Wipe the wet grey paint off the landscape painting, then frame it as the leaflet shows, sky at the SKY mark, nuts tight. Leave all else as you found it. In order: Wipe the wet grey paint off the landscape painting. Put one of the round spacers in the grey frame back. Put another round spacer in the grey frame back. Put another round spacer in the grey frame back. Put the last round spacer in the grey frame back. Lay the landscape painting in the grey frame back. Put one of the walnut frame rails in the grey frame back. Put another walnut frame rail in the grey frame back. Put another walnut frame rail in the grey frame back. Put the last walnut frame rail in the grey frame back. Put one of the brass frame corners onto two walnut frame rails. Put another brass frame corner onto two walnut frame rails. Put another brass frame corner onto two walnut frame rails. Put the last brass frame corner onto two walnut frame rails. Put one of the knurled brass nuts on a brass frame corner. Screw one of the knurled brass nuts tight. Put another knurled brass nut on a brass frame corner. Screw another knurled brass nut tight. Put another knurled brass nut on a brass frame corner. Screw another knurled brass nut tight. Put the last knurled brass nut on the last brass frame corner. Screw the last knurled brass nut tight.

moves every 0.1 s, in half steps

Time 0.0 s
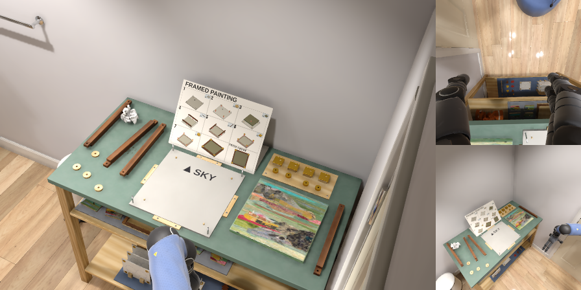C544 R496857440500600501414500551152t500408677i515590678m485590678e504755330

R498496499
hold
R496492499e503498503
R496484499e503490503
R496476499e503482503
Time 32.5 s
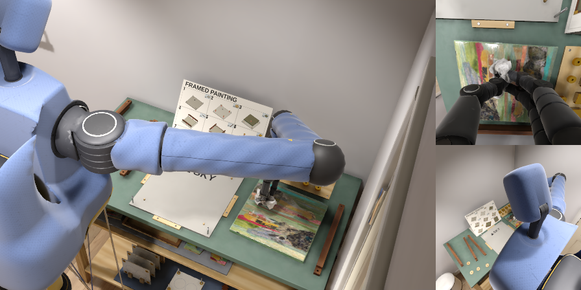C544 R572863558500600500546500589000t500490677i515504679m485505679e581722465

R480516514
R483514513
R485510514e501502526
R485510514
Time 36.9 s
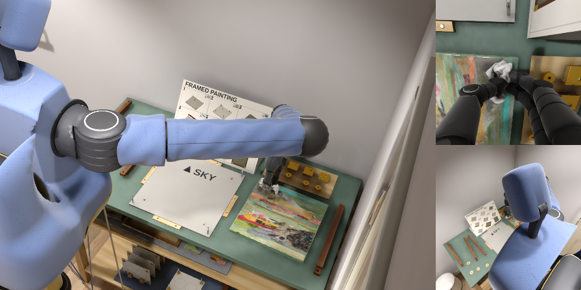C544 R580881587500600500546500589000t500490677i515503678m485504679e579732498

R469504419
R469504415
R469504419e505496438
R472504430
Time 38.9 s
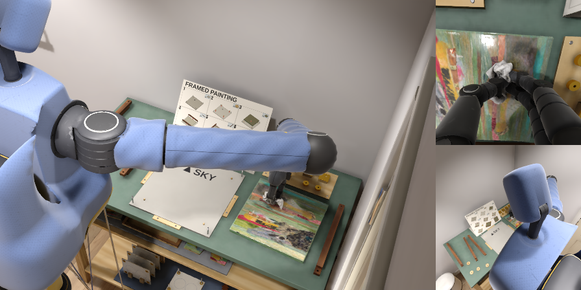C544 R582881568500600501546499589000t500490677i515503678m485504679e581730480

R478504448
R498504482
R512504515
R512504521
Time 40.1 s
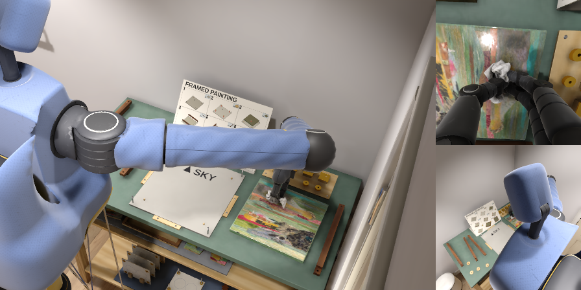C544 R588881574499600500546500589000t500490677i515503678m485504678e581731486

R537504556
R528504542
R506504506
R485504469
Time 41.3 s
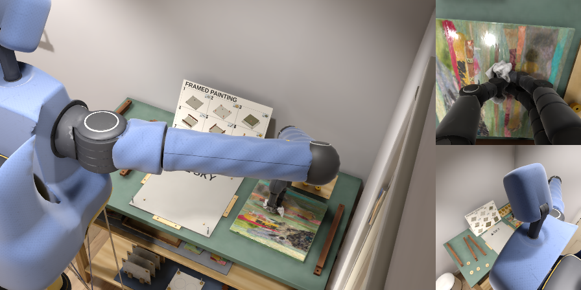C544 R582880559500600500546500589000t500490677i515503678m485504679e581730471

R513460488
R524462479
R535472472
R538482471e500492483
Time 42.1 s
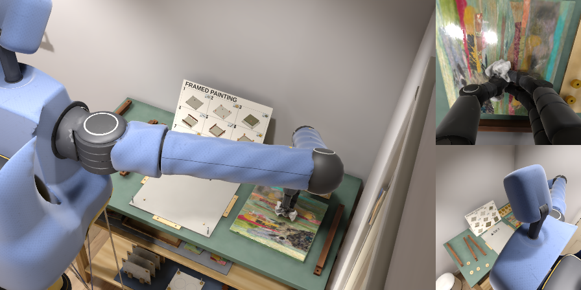C544 R594873551500600500546500589000t500490677i515503678m485504679e581727461

R524496481
R524496481
R526496480
R526496480
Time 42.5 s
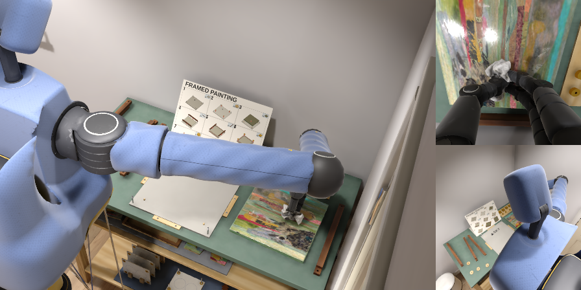C544 R600873547500600500546500589000t500490677i515503678m485504679e580727458

R524496481
R522498485
R523498483e502496507
R526496480e500498500
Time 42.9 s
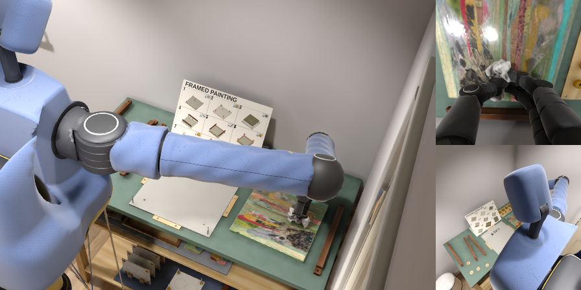C544 R606873543499600500546500589000t500490677i515503678m485504679e580726456

R526494480
R522498480
R526498480
R534504476
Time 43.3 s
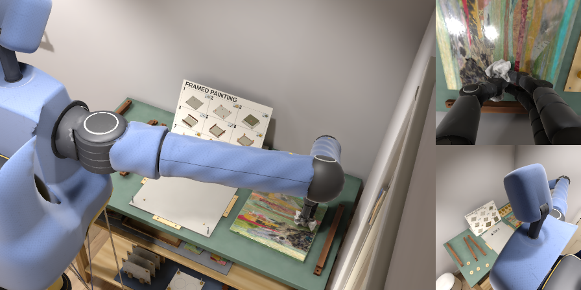C544 R612873540500600500546500589000t500490677i515503678m485504679e580726454

R534508476
R529512478
R520518486
R512524489
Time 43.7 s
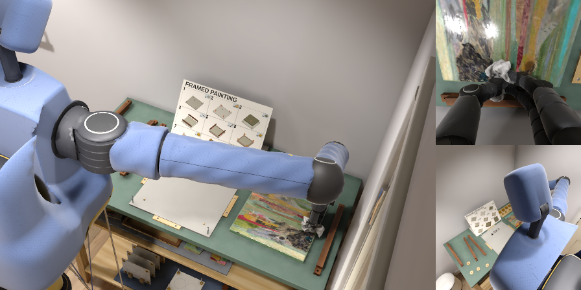C544 R619877535499600500546500589000t500490677i515503678m485504679e580728454

R502526494e505510527
R498522495
R487510483
R476504460
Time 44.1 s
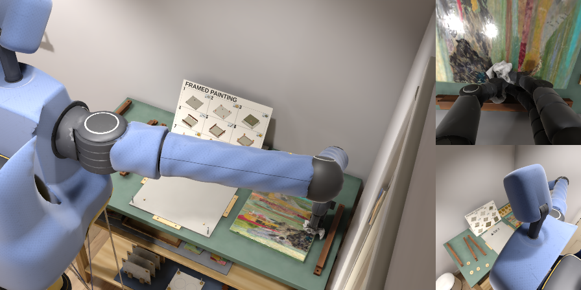C544 R619881534500600500546500589000t500490677i515503678m485504678e580728455

R466504439
R460504428
R454504420
R451504417
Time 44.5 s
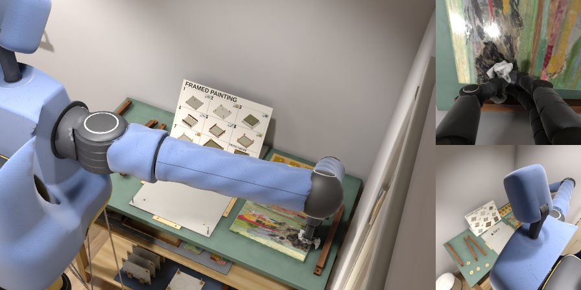C544 R612881521500600500546499589000t500490677i515503678m485504678e577728441

R453504417
R455504423
R461504435
R469504451
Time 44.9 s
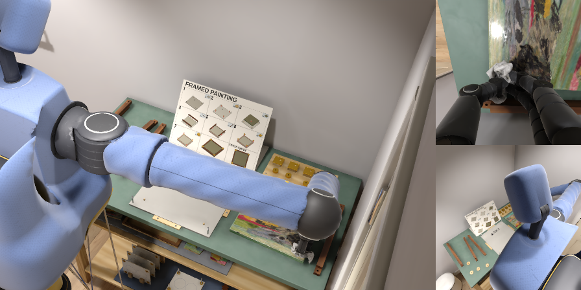C544 R604881506500600501546499589000t500490677i515503678m485504678e573727426

R488504487
R507504522
R524504553498500499500e525504566
R533504569e528502582
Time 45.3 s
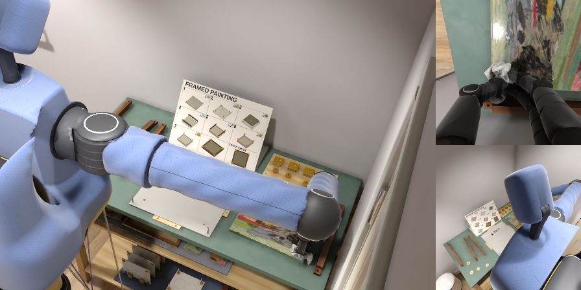C544 R605881508500600500546500589000t500490677i515503678m485504678e574727429

R536504583
R536504583
R535504580
R533504573
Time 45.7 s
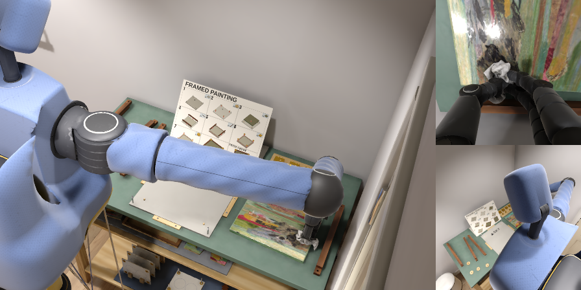C544 R613881525500600499546500589000t500490677i515503678m485504678e578728446

R528504565
R519504549
R500504513e504500525
R480504474
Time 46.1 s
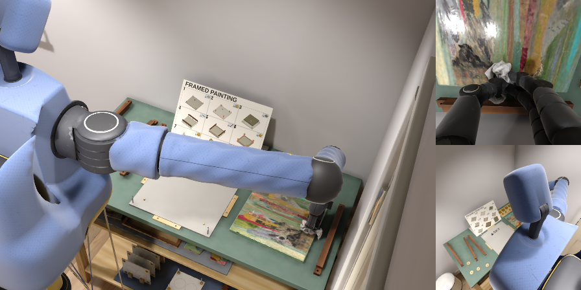C544 R617881535500600500546500589000t500490677i515503678m485504678e580729455

R463504444
R453504428
R448504420
R446504419
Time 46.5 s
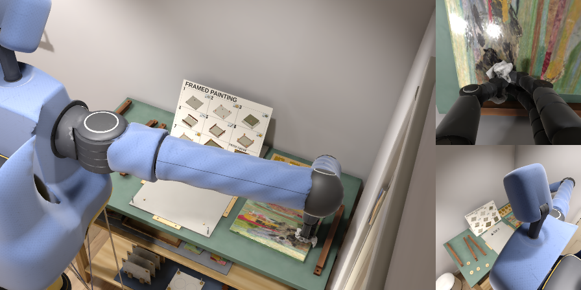C544 R609881522501600500546500589000t500490677i515503678m485504678e577728442

R447504422
R450504427
R457504436
R465504449
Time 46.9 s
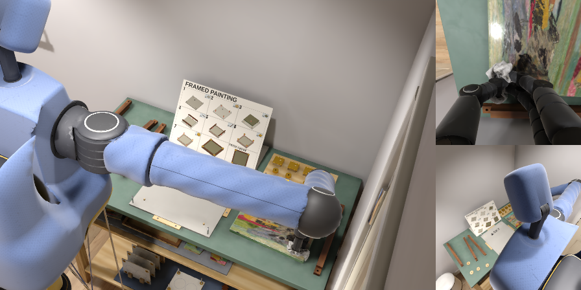C544 R600881508501600500546499589000t500490677i515503678m485504678e573727427

R479504469
hold
R496504494
hold
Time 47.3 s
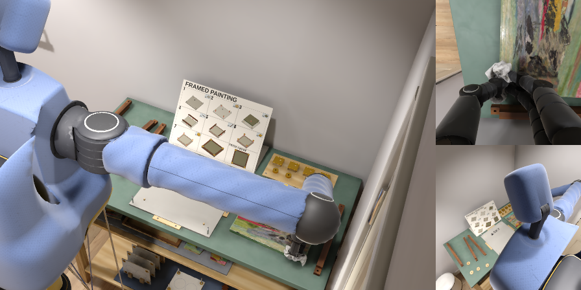C544 R598881505501600500546499589000t500490677i515503678m485504678e572726424

R497502497
R504504514
R511504534
R522504557
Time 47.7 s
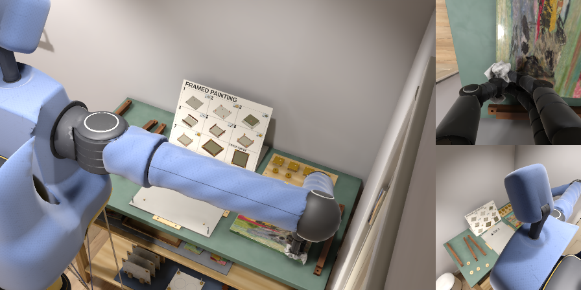C544 R599881508500600500546500589000t500490677i515503678m485504678e573727427

R528504571e527508580
R533504582e529504593
R535504587
R532502584
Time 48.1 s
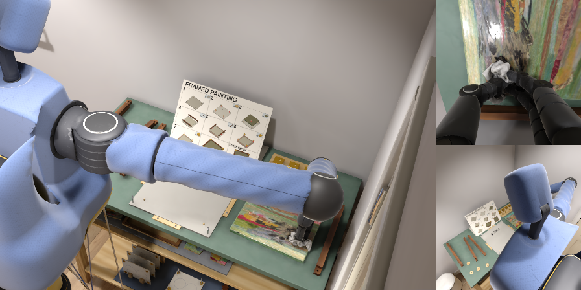C544 R606881524500600500546500589000t500490677i515503678m485504678e578727443

R528504576
R524504564
R517504548
R498504512
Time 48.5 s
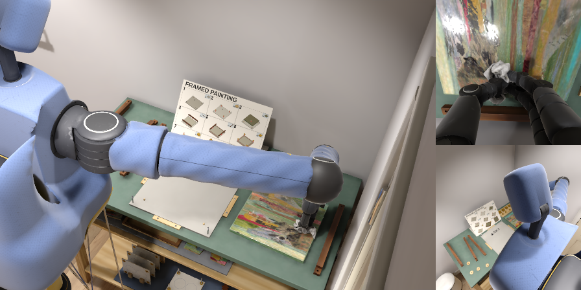C544 R611881537500600499546500589000t500490677i515503678m485504678e580729456

R479504476
R460504445
R451504429
R447504422
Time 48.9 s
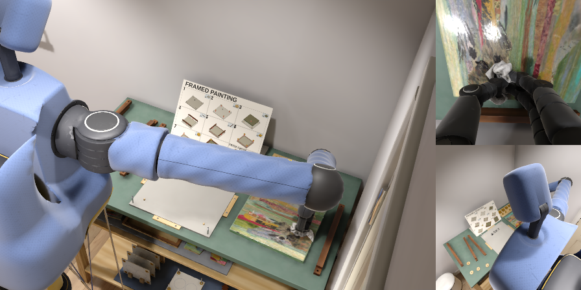C544 R606881530501600500546500589000t500490677i515503678m485504678e578728447

R446504419
R445504421
R450504427
R456504438
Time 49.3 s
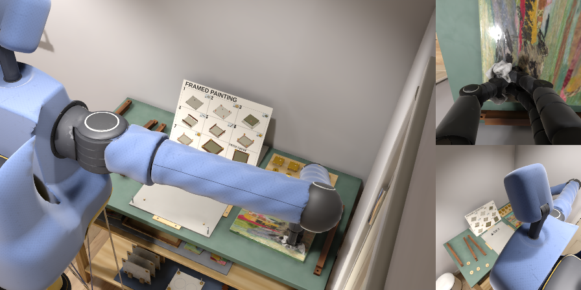C544 R596881514501600500546499589000t500490677i515503678m485504678e574727431

R465504454
R485504488
R506504524
R521504554e524504564
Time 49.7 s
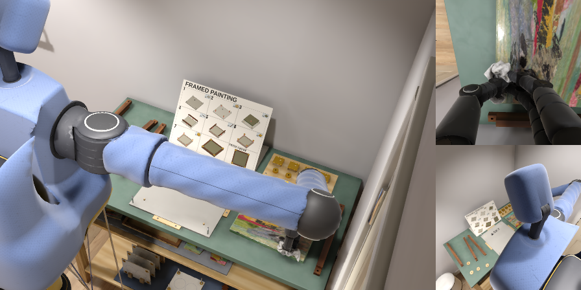C544 R593881511501600500546500589000t500490677i515503678m485504678e574727428

R528504571
R533504586
R535504587
R533504582
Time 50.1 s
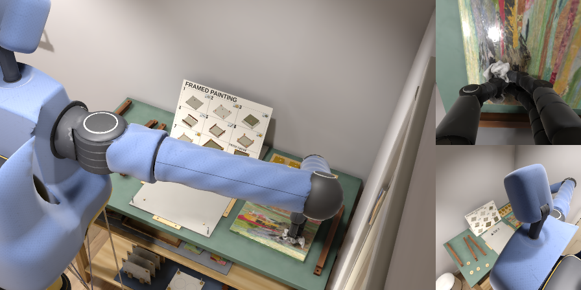C544 R600881527500600500546500589000t500490677i515503678m485504678e578728444

R530504577
R526504564e513504577
R517504547
R500504513
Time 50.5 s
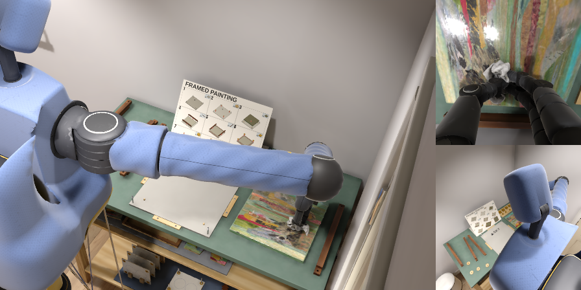C544 R605881540500600500546500589000t500490677i515503678m485504678e580728458

R479504476
R463504442
R454504426
R450504419
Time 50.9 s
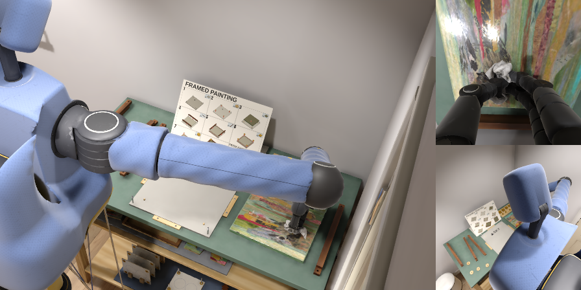C544 R600881532501600500546500589000t500490677i515503678m485504678e579728448

R448504418
R449504422
R451504428
R459504437
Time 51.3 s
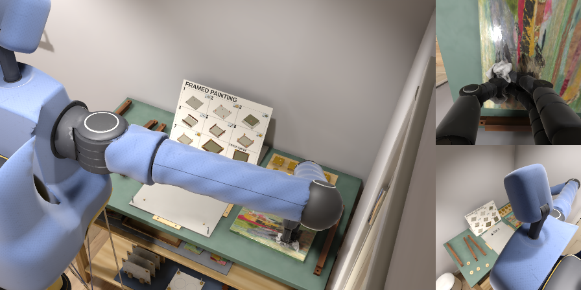C544 R591881517501600500546499589000t500490677i515503678m485504678e575727433

R469502451
R488504487
R509504522
R524504553
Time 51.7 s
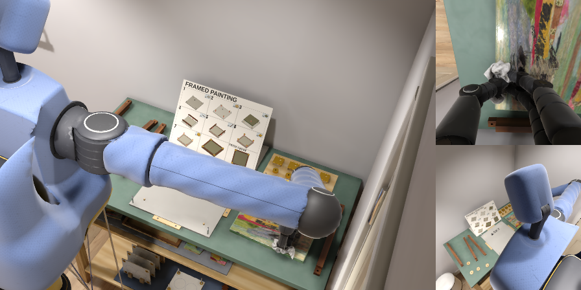C544 R588881514501600500546500589000t500490677i515503678m485504678e574727430

R533504569e525504579
R538504579e525502590
R541504582
R538504579
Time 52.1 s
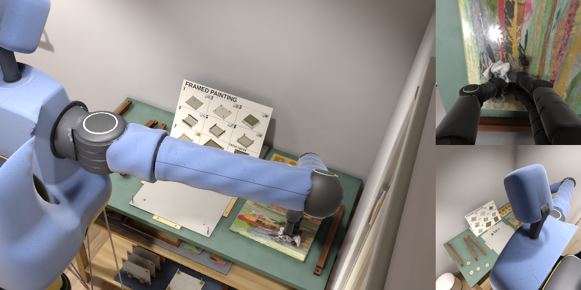C544 R596881529500600499546500589000t500490677i515503678m485504678e578727445

R535504574
R528504563
R521504548
R511504527
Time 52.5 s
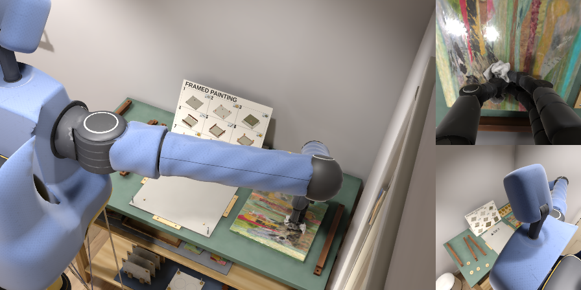C544 R602881542500600499546501589000t500490677i515503678m485504678e580729458

hold
hold
hold
hold
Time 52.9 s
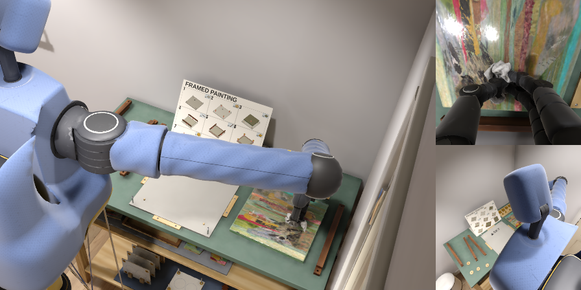C544 R603881543500600500546500589000t500490677i515503678m485504678e580729460

hold
R497500501
R498484499
R498464499
R496444499500498500500e499480485
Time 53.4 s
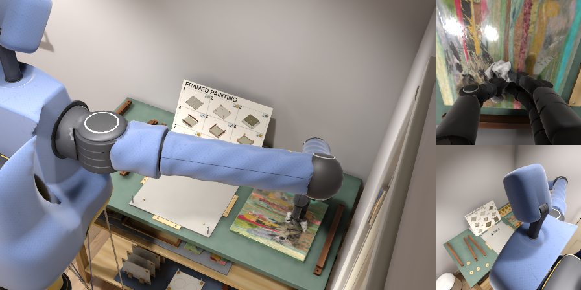C544 R603878544500600500546500589000t500490677i515503678m485504678e580728458

R494432500500496500500
R492424504500492500500
R493420502500490500500
R494424504500490500500
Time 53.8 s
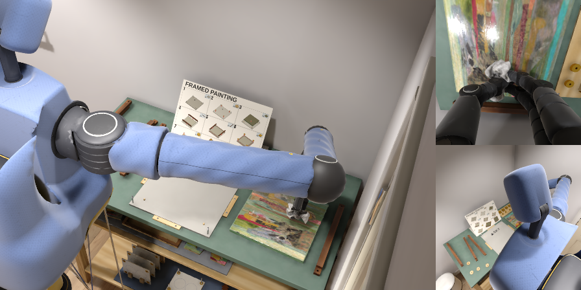C544 R603863544501600501542499591000t500490677i515503678m485504678e579724451

R495434502497490501500
R494446504497490501500
R494458506498488499500
R494474506500486500500
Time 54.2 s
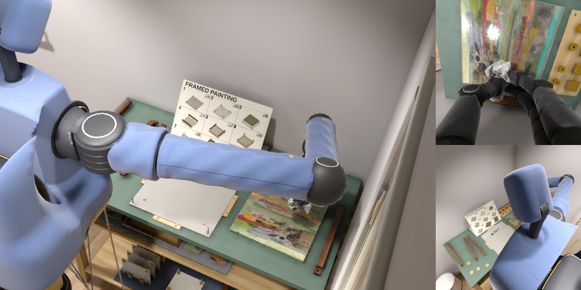C544 R602852545501600500534500594000t500490677i515503678m485504678e579722448

R492488504500484500500
R490494503499482502500e505494515
R489496507497480501500
R491498507500478500500
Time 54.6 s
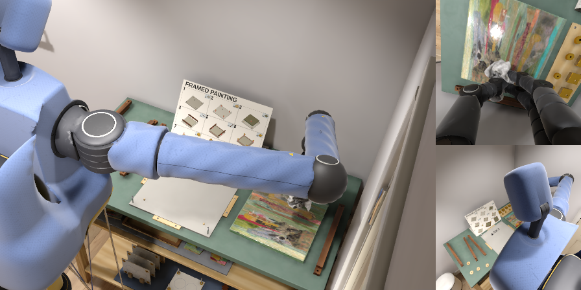C544 R601851546500600500522500598000t500490677i515503678m485504678e579720450

R489498507500480500500
R490496505500482500500
R491496507500480500500
R492498506500480500500
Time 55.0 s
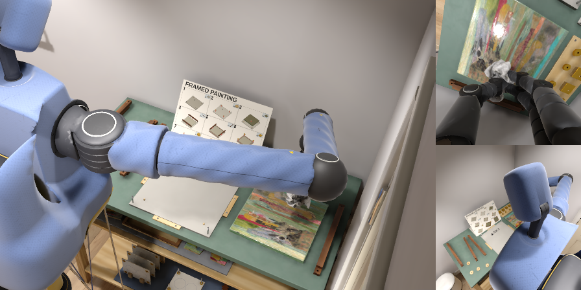C544 R599851548500600500508500600000t500490677i515503678m485504678e579721451

R490496505500480500500
R490496505500480500500
R492496506500480500500
R491498507500478500500
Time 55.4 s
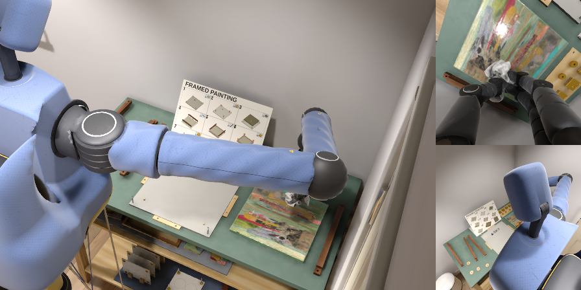C544 R598851549500600500493500600000t500490677i515503678m485504678e580720452

R488498509500476500500
R489496507500478500500
R492496506500482500500
R495496502500488500500
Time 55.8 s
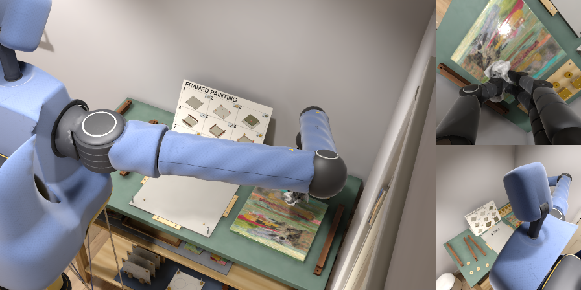C544 R597851551500600499477501597000t500490677i515503678m485504678e580720454

R496496501
hold
hold
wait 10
R477498511e504494512
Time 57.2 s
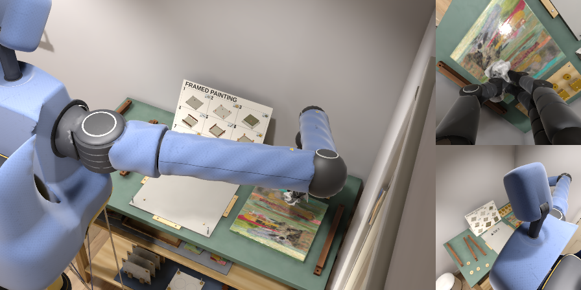C544 R596851551500600499475501597000t500490677i515503678m485504678e580720454

R455500524501502498500e504494525
R430502543501504498500e507498539
R410504551500506500500e508502549
R396506561500506500500e506502568
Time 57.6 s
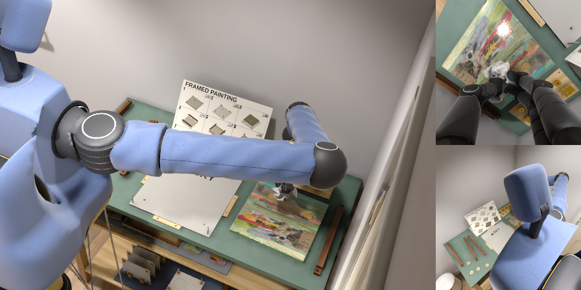C544 R584852559501600500478500598000t500490677i515503678m485504678e581719461

R390508565500506500500e507504575
R388506571e503504586
R390506571501504503500e500506589
R392506572501506503500e499508593
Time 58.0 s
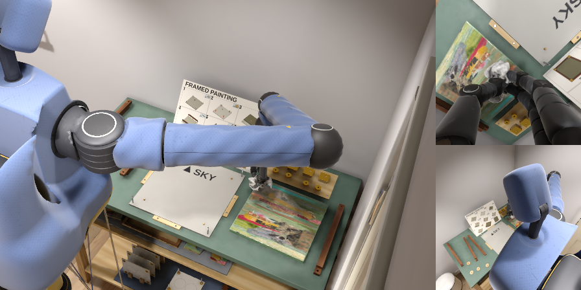C544 R561854573501600500482501598000t500490677i515503678m485504678e581720479

R394504573502506501500e496510601
R394502577500506500500e489506602
R394500577500506500500e484508611
R393500579502506501500e480510610
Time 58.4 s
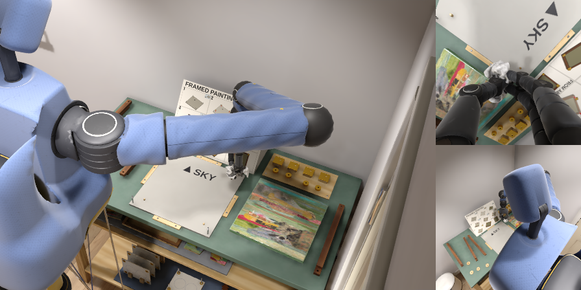C544 R539856588501600499486501599000t500490677i515503678m485504678e579721502

R393498579502506501500
R396498578499506502500
R398496578499506502500e463512610
R398498578502506501500e456512612
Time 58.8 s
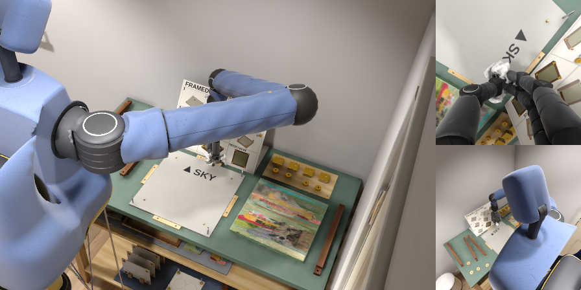C544 R517856605500600499491501600000t500490677i515503678m485504678e572723526

R397496580e454510605
R397498580502504501500e448514605
R397496582500506500500e442518604
R399498581500506500500e436518602
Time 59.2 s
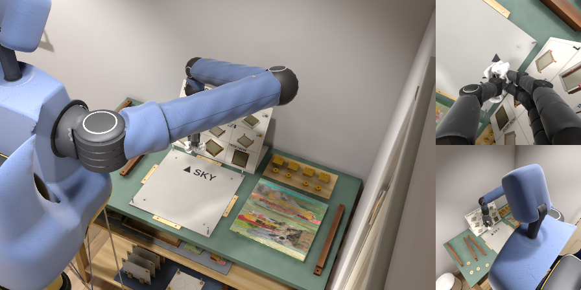C544 R496856622500600499495501600000t500490677i515503678m485504678e560725549

R398498583502506501500e434518595
R400496583502506501500e428510595
R398496583502506501500
R400496583503506499500
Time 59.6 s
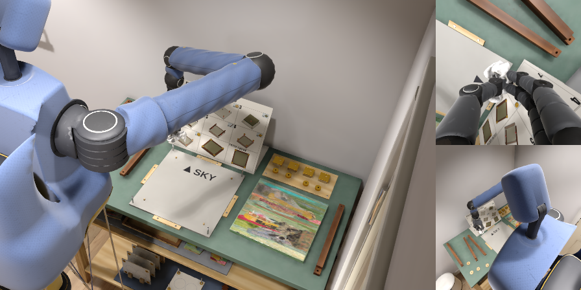C544 R475856639500600499499501600000t500490677i515503678m485504678e544727570

R402498584503506499500
R402502584502506501500e408514584
R401502586502506501500
R403508587503504499500
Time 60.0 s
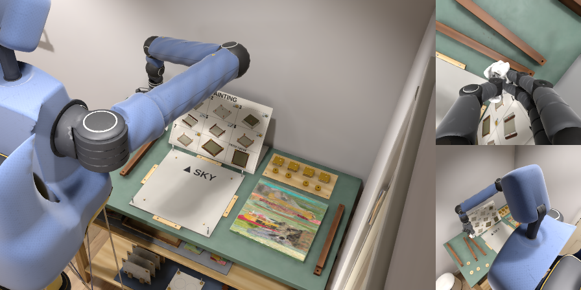C544 R455857657500600499504501600000t500490677i515503678m485504678e525730587

R408518586503504499500
R415528582502506501500e395530562
R424532577
R433530570503504499500
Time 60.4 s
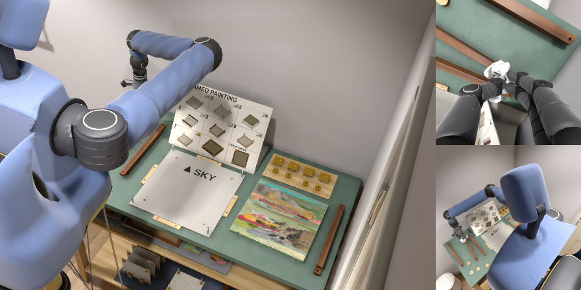C544 R437862675499600499507501600000t500490677i515503678m485504678e503736600

R441530560503504499500
R451528548
R460530541503502499500
R468538531503502499500
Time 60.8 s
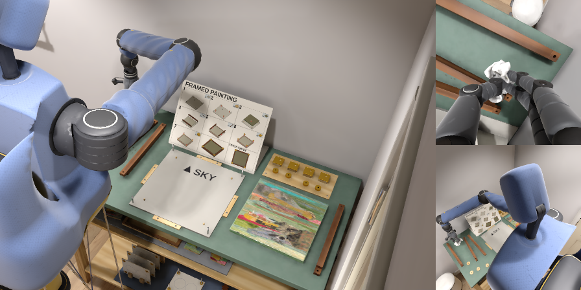C544 R426869686500600499509501600000t500490677i515503678m485504678e486742606

R477542524e446530515
R484544515
R488544509
R495538502
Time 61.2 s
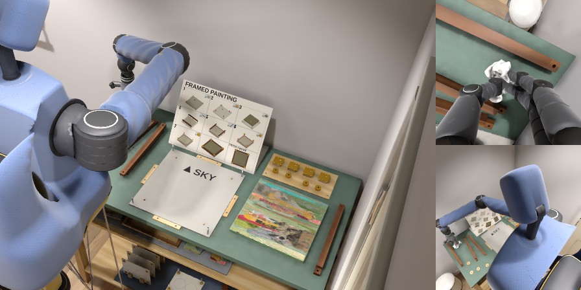C544 R422878690500600499510501600000t500490677i515503678m485504678e477748607

R496526499t500520490i500485493m500484492
R499512497t500510494i500495497m500494496
Rt500491498i500515500m500514499
Rt500479500i500522500m500521500
